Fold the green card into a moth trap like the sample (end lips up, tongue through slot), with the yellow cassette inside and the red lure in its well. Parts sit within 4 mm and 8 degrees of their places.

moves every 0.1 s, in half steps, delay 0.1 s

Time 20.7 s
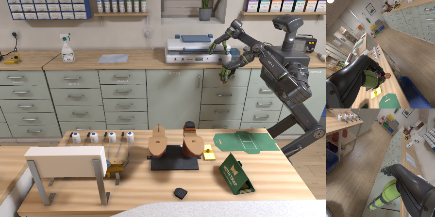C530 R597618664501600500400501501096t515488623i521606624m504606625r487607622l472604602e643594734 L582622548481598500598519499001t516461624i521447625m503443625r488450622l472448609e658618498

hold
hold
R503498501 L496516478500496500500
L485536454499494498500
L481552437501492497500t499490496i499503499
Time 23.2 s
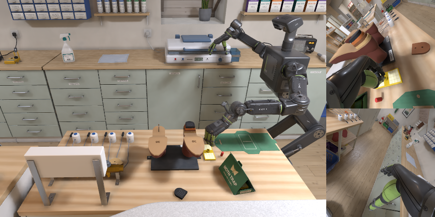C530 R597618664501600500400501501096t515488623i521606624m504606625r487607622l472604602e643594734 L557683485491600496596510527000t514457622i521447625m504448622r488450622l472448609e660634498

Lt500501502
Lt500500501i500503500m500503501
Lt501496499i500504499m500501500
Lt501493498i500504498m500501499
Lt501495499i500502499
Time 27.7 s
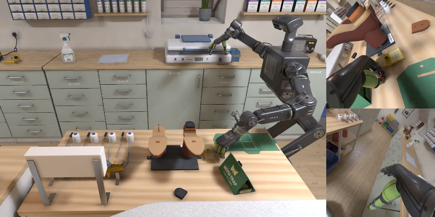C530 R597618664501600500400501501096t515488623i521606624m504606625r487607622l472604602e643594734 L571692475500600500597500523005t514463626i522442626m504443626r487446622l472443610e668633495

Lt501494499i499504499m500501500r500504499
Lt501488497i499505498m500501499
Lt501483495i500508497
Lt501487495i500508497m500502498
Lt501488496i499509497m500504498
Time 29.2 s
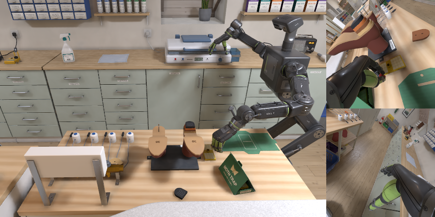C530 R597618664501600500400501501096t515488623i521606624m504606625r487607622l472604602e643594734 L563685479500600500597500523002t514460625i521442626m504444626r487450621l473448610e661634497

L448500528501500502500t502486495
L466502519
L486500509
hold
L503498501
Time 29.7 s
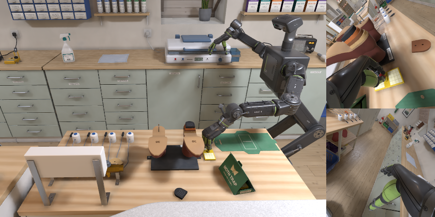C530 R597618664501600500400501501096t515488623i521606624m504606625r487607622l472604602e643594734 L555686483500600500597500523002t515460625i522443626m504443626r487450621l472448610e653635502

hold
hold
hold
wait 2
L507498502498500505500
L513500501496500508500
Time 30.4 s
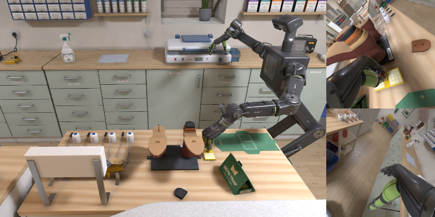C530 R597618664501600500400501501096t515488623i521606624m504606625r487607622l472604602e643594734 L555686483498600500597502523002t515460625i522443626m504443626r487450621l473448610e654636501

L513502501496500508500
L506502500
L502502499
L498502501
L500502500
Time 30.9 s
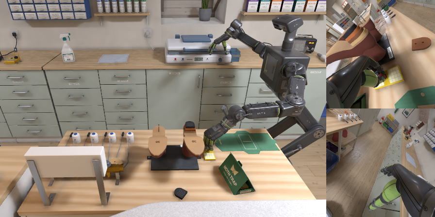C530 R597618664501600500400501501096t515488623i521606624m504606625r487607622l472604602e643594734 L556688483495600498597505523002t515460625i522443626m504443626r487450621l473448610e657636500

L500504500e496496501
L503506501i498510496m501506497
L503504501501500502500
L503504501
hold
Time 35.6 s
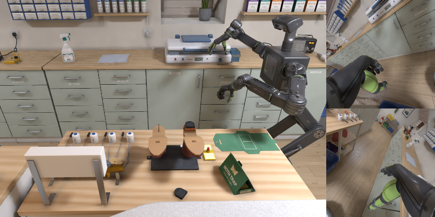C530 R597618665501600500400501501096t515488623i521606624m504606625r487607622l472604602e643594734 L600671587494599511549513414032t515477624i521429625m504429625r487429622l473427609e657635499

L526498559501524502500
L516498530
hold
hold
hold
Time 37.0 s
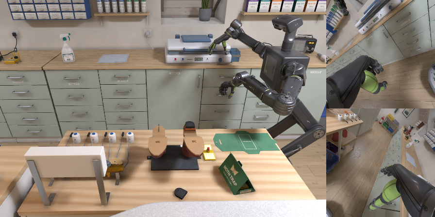C530 R597618665501600500400501501096t515488623i521606624m504606625r487607622l472604602e643594733 L605671599495599513534514407032t515477624i521429625m504429625r487429622l473427609e650638504

L502498495 B492522501
B490529501
B487536501
B485543502
B483549502
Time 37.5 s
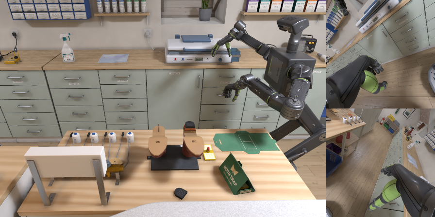C530 R601618651501600500400501501096t515488623i521606624m504606625r487607622l472604602e647594720 L610671586495599513535514407032t515477624i521429625m504429625r487429622l473427609e655638491

B482554502
B480558502
B479560503
B478563503
B478565502
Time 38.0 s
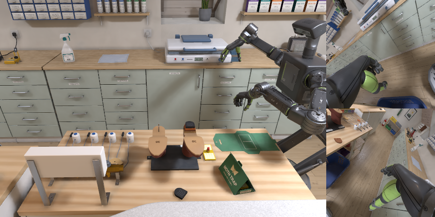C530 R612618616501600500400501500096t515488623i521606624m504606625r487607622l472604602e659594683 L622671551495599513536514408032t515477624i521429625m504429625r487429622l473427609e669638453

B477565502
B477563503
B478562503
B480560502
B481556502
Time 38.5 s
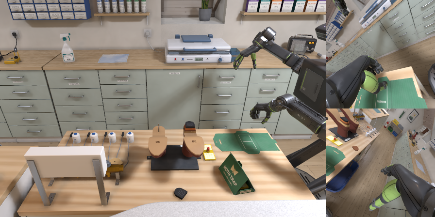C530 R624618583501600500400501499096t515488623i521606624m504606625r487607622l472604602e668594654 L633671518494599513536514408032t515477624i521429625m504429625r487429622l473427609e680638425

B482551502
B484546502
B486541501
B488534501
B491526501
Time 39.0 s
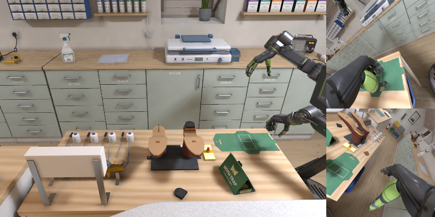C530 R634618553501600500400501498096t515488623i521606624m504606625r487607622l472604602e679594623 L644671488494599513537514408032t515477624i521429625m504429625r487429622l473427609e692638394

B494519501
B496511501
hold
hold
hold
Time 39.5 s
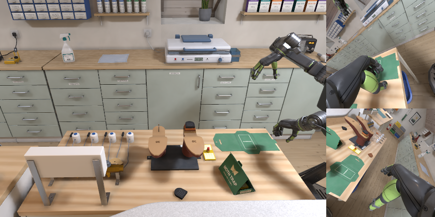C530 R636618546501600500400501498096t515488623i521606624m504606625r487607622l472604602e681594617 L647671481494599513537514408032t515477624i521429625m504429625r487429622l473427609e694638388

hold
hold
hold
hold
hold
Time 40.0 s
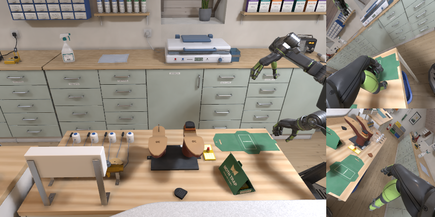C530 R636618546501600500400501498096t515488623i521606624m504606625r487607622l472604602e681594617 L647671481494599513537514408032t515477624i521429625m504429625r487429622l473427609e694638388

hold
R502500499
R504502492497500497500
R505508483492498495500
R504514475484498491500
R506520466478498487500e493512498
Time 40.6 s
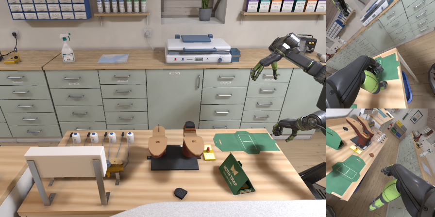C530 R637619544503600497400503497096t515488623i521606624m504606625r487607622l472604602e680594617 L647671481494599513537514408032t515477624i521429625m504429625r487429622l473427609e694638388

R509524456474498482500e492510496
R511526445468500476500e487516494
R515526437462502472500e485522495
R517524432458504467500e483530495
R518520427452508462500e483532494
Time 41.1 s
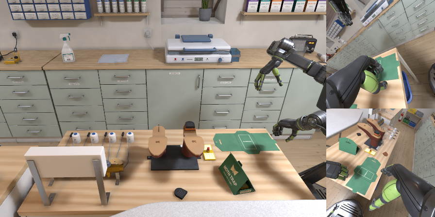C530 R640627528525591467403524493096t515488623i521606624m504606625r487607622l472604602e676600615 L647671481494599513537514408032t515477624i521429625m504429625r487429622l473427609e694638388

R518514421447512456500e483534494
R516506422443516449500e485536495
R509496422440522443500e485540493
R500486425440526435500e485544493
R484480433438532429500e483552489
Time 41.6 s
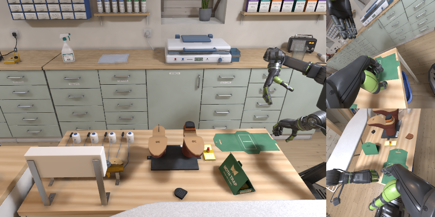C530 R644627504549543424422561484096t515488623i521606624m504606625r487607622l472604602e671610613 L647671481494599513537514408032t515477624i521429625m504429625r487429622l473427609e694638388

R466480442437538423500e486556490
R445482456438542419500e487558488
R424492473439548412500e493562492
R405508491442552406500e493560488
R390534509443556404500e499562492
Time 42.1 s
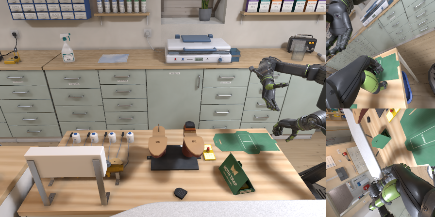C530 R631620491520469407466587463096t515488623i521606624m504606625r487607622l472604602e668623610 L647671481494599513537514408032t515477624i521429625m504429625r487429622l473427609e694638388

R382562527447560402500
R382594544450564401500
R388628561452568400500
R404648570454570400500
R423630558454564404500
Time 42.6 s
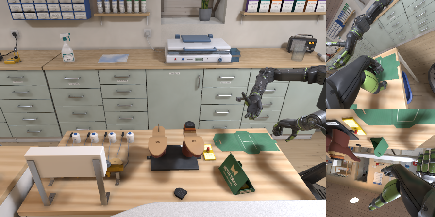C530 R595641501430453447510567427096t515488623i521606624m504606625r487607622l472604602e669640607 L647671481494599513537514408032t515477624i521429625m504429625r487429622l473427609e694638388

R443582532452554416500e485520465
R458540507453546426500e478506457
R473526491455538431500e474496454
R487526483459534434500
R501532480462534433500
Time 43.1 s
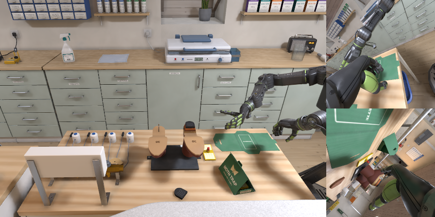C530 R579667510402520503501516401096t515488623i521606624m504606625r487607622l472604602e664645595 L647671481494599513537514408032t515477624i521429625m504429625r487429622l473427609e694638388

R509528484463534435500
R511528496464536437500
R514528508466538438500e490492480
R518524515469538439500e493490486
R522516513470536443500e494492489
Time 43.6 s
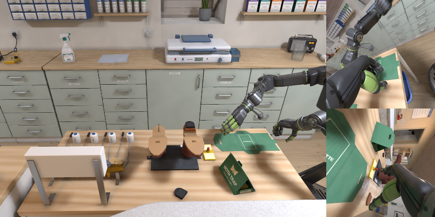C530 R582678509436576515467492406096t515488623i521606624m504606625r487607622l472604602e660644588 L647671481494599513537514408032t515477624i521429625m504429625r487429622l473427609e694638388

R524514508472532448500e497498492
R525508505476530453500e497498491
R526504501480526458500e497496491
R525500499484520463500
R523500498486516469500
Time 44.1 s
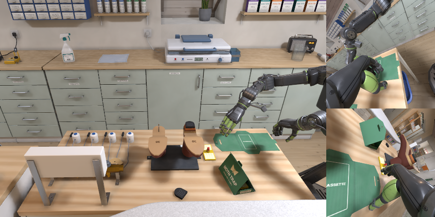C530 R590682510481598507438493422096t515488623i521606624m504606625r487607622l472604602e659643586 L647671481494599513537514408032t515477624i521429625m504429625r487429622l473427609e694638388

R518496497489512476500
R516498498491508482500
R511496500494506489500
R505496502498504494500
R503498501
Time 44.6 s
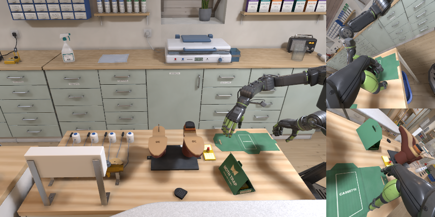C530 R595682509499600499430499428096t515488623i521606624m504606625r487607622l472604602e659643585 L647671481494599513537514408032t515477624i521429625m504429625r487429622l473427609e694638388

hold
R503498501
hold
Rt500499500i500501500
Rt500494498i500507497m500504498r500502499
Rt500486493i500515492m500511494r500508496l500504497
Rt502481488i500522485m500517489r500516490l499511492
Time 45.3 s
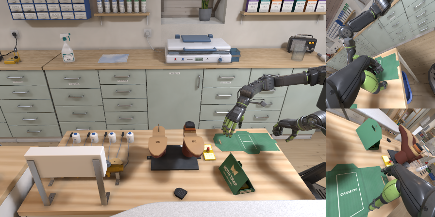C530 R595682509500600500430499428096t515485622i521608623m504609624r487608621l472605602e659643585 L647671481494599513537514408032t515477624i521429625m504429625r487429622l473427609e694638388

Rt501482487m500516488r500518488l499515488
Rt498490490i500511490r500512491l498515486
Rt499496495i500505494m500508493r500506494
Rt499498497r500505495
Rl499504496
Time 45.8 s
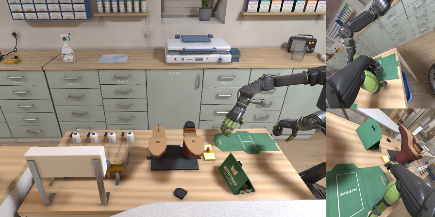C530 R595682509500600500430499428096t515465607i521629608m504628610r487627608l471620590e659643585 L647671481494599513537514408032t515477624i521429625m504429625r487429622l473427609e694638388

R503506501t500499499 L503508501
R503522503l499504496 L504526500503500501500
R503536503l499503496 L507544502508496504500
R501546504 L515554505515488507500
R503550501 L521552509521486509500
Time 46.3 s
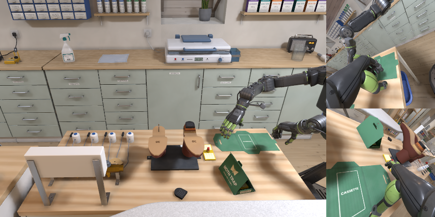C530 R595688509500600500430499428096t515464606i521630607m504630608r487630605l469624584e660647585 L648678481492598517539518410032t515477624i521429625m504429625r487429622l473427609e699642386

R503542501e506516498 L519540510518488508500
R503530501e502506499 L514524508511492507500
R501514502e502504499 L507510506505496502500
hold
hold
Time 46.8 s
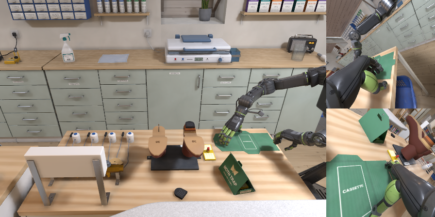C530 R595697509499600500430499428096t515464606i521630607m504630608r487630605l469625583e661649585 L651686483486595527545531416032t515477624i521429625m504429625r487429622l473427609e705645385

L503498501
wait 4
R503496503
R503494503
hold
hold
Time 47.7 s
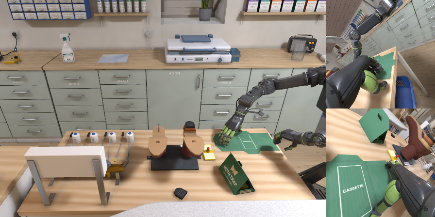C530 R595697509500600500430499428096t515464606i521630607m504630608r487630605l469625583e661649585 L651686483486595527545531416032t515477624i521429625m504429625r487429622l473427609e705645385

hold
R500506500498498501500 L508506504503496503500
R497516499 L515514507507492506500
R500516500 L516516509508492505500
R504512500 L511516507508494505500
R522506501 L508518505508494505500
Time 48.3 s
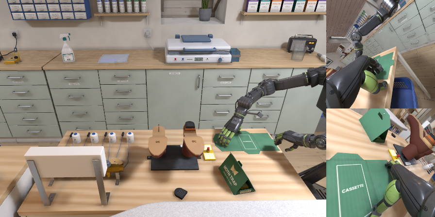C530 R595699509499600499431499428096t515464606i521630607m504630608r487630605l469625583e661651584 L653689484482594530548535419032t515477624i521429625m504429625r487429622l473427609e709648384

R544504503 L510518505508494505500
R566504505 L511518507508494505500
R581504506 L511516507509494507500
R574504504500500500500 L510518505508494505500
R555504503t502500500 L509516507507494506500
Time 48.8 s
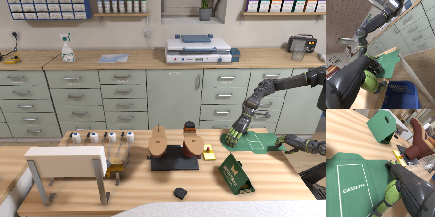C530 R607700509499600499431499428096t514463606i521630607m504631608r487630605l469625583e665653591 L655694486475589537550545426032t515477624i521429625m504429625r487429622l473427609e715653384

R531504503 L504508518503496503500
Rm501499501 L500500530497500499500
L501488532494502496500
Rt502501501 L504478528492504495500
L503470520489502493500
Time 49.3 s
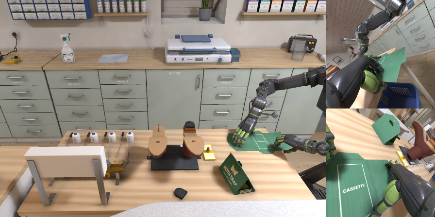C530 R614700509499600499431498428096t515463606i521630607m504631608r487630605l469625583e667655595 L656696491474589537551546427033t515477624i521429625m504429625r487429622l473427609e715660388

L500462511486500490500
L492456507482498487500
Rm499499501 L486454507480496486500t501497500e431480521
L474454505477490483500
Rt503501502 L465458502476484481500
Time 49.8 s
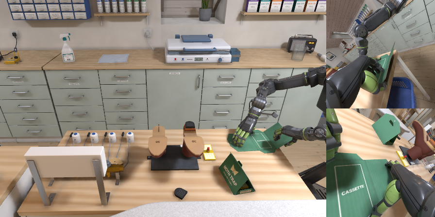C530 R614700509499600499431499427096t515463605i521630607m505631608r487630605l469625583e667655595 L654685494484596522557527422034t515478624i521429625m504429625r487429622l473427609e697657394

L454464502476480481500
Rm499498501 L447474501478478480500
Rt501501501 L447486501480480482500
L454496498484482485500t499499500
L465502492490488491500
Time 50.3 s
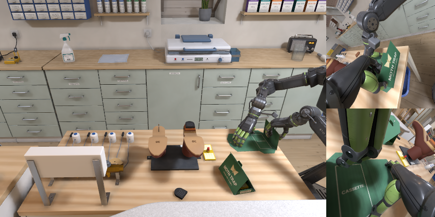C530 R614700509499600499431499427096t516463606i521630607m504631608r487630605l469625583e667655595 L642679493499600502572502430032t516476624i521429625m504429625r487429622l473427609e681653405

R505504502 L479502484497494497500
R507504502m500497501 L498498473503502503500
R511504502 L515496465509506512500t499500500
R522504502t501501501 L528506462515510518500
R533504503m501498501 L537516467518512519500t500501500
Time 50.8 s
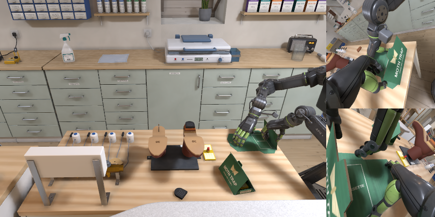C530 R616699509499600499431499427096t515464606i521630607m503630608r487630605l469625583e668655596 L639679487498600502573503432031t515476624i521429625m504429625r487429622l473427609e687652399

R544504503e510502515 L542524476520514518500
R550504503m501499501 L543528484520514518500
R553504504 L543530488517510517500
R553504504 L542526493514506514500
R546504504 L537518495510502509500
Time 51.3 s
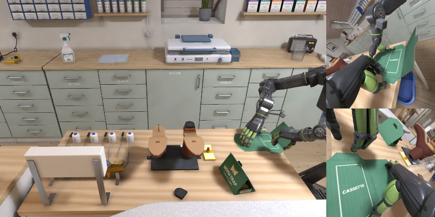C530 R626699510499600499431498428096t515464606i521630607m504630608r487630605l469625583e670656599 L648686481483597518564525427032t515477625i521429625m504429625r487429622l473427609e706653388

R536504504 L528512496508500505500
R523504504m501500501 L516508498
R516504503 L509504501
hold
Rm500499500
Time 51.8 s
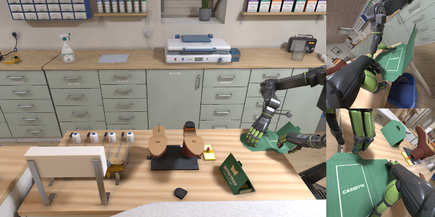C530 R634699510499600499431498428096t515464606i521630607m504630609r487630605l469625583e672657601 L654689481479595525561533428032t515477625i521429625m504429625r487429622l473427609e714652384

Rm500499500
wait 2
R505506502t502501500 L501508504503498503500
R505508502 L503520508507494506500
L505524507510494511500
L506524504514496514500
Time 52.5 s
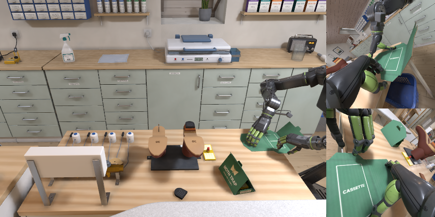C530 R634700510499600499431498427096t515464606i521630607m504631608r487630605l469625583e672657601 L654692482475593527562537431032t515477625i521429625m504429625r487429622l473427609e718655385

Rt502501501 L503522503514498514500
L502518506510498511500
L502510512
L501504515500500500500
L497496514490502489500
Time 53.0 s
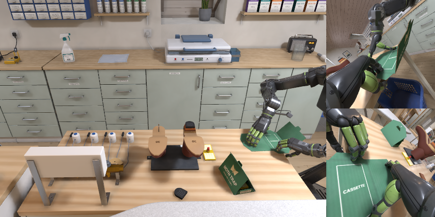C530 R634700510499600499431498427096t515464606i521630607m504631608r487630605l469625583e672657601 L655697484467588535560548436032t515477625i521429625m504429625r487429622l473427609e723661386

L494490513477504479500
L496486512472506476500
Rt502501502m501498502 L498486511471506474500
L499486513471506474500
L497488514472508476500
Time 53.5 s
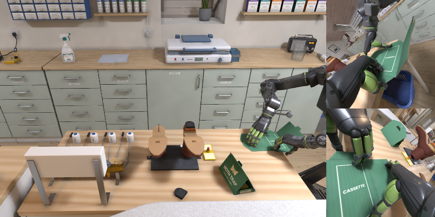C530 R634700510499600499431498427096t515463606i521630607m504631608r487630605l469625583e672657601 L654695486486598515564520426034t514479625i521429625m504429625r487429622l473427609e704659392

Rt502501501 L499488515472512476500t501497499e420486538
L500488517473514478500
L501488519479516484500
Rt502501501 L502490523489518493500t501497500
L504492522503518503500
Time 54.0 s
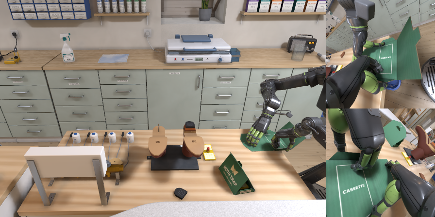C530 R634700510499600499431498427096t515463606i521630607m504630608r487630605l469625583e672657601 L654693489505600493555491417033t515477624i521429625m504429625r487429622l473427609e687656402

L506492521514516510500
L505498519521518511500
L506502517524518512500
L504504511521514509500t502496499
Rm500498501 L503506508515510505500
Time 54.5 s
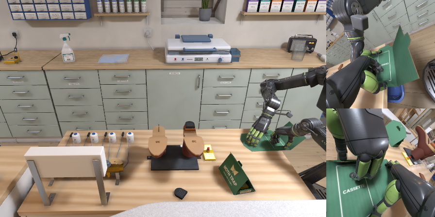C530 R634700510499600499431498427096t515463606i521630607m504630608r487630605l469625583e672657601 L655693495496600508540509409034t514478625i521429625m504429625r487429622l473427609e692658398

L500506504508508504500
L497504503501510502500
L499496498495518498500t501494500
L504490492490528495500t500493500
R503504501 L507490485488534496500
